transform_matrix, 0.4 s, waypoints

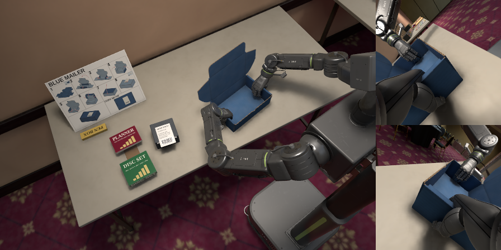R 533 -126 780, -8 -9 -99, -9 99 -8, 4, tips 12 35 102, 18 51 104, 4 52 104, -11 52 102, -24 52 92. L 509 134 777, 1 6 -100, -1 100 6, 3, tips 12 -33 103, 16 -50 104, 3 -49 104, -11 -48 102, -23 -48 91. Base. Camera -74 635 2112, 45 -22 -87, -57 -82 -9
right matrix: -0.993 -0.085 -0.079 0.533 -0.078 0.993 -0.090 -0.126 0.086 -0.083 -0.993 0.780; gripper: 0.004; thumb: 0.012 0.035 0.102; index: 0.018 0.051 0.104; middle: 0.004 0.052 0.104; ring: -0.011 0.052 0.102; little: -0.024 0.052 0.092
left matrix: -1.000 -0.010 0.012 0.509 -0.010 0.998 0.059 0.134 -0.012 0.059 -0.998 0.777; gripper: 0.003; thumb: 0.012 -0.033 0.103; index: 0.016 -0.050 0.104; middle: 0.003 -0.049 0.104; ring: -0.011 -0.048 0.102; little: -0.023 -0.048 0.091
base: 0.000 0.000 0.000

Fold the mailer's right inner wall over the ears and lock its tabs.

right matrix: -0.997 -0.069 -0.036 0.528 -0.067 0.996 -0.066 -0.124 0.041 -0.063 -0.997 0.772; gripper: 0.000; thumb: 0.017 0.063 0.085; index: 0.017 0.035 0.098; middle: 0.004 0.044 0.101; ring: -0.010 0.046 0.100; little: -0.022 0.051 0.091
left matrix: -0.999 -0.053 -0.003 0.509 -0.053 0.997 0.053 0.136 0.000 0.053 -0.999 0.779; gripper: 0.000; thumb: 0.015 -0.059 0.089; index: 0.017 -0.034 0.097; middle: 0.004 -0.038 0.099; ring: -0.010 -0.042 0.100
base: 0.000 0.000 0.001
